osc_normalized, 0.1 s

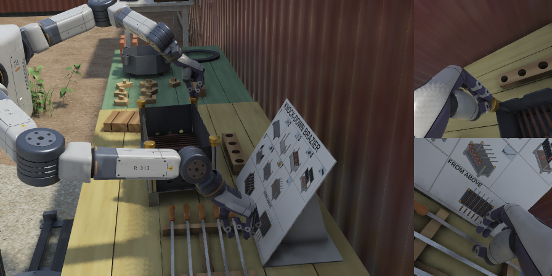R 688 -463 53, 0 0 -100, 100 -4 0, 21, tips 15 29 125, 24 65 125, 6 64 125, -10 40 66, -22 40 59. L 646 158 210, 0 0 -100, -96 -26 0, 0, tips 15 -39 125, 24 -52 126, 6 -50 125, -10 -40 66, -22 -39 60. Base. Camera 501 -1454 732, 11 91 -39, 99 -12 -2

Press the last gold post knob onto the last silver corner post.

[0.000, 0.000, 0.000, 0.000, 0.000, 0.000, 0.57, 0.000, 0.000, 0.000, 0.000, 0.000, 0.000, 0.000, 0.000, 0.000, 0.000, 0.000, 0.000, 0.000, 0.000, 0.000, 0.001, -0.002, -0.023, 0.000, 0.000, 0.000, 1.00, 0.005, -0.054, -0.021, -0.008, 0.028, -0.008, -0.003, 0.026, -0.014, 0.000, 0.000, -0.013, 0.002, 0.000, -0.007, 0.000, 0.000, 0.000]
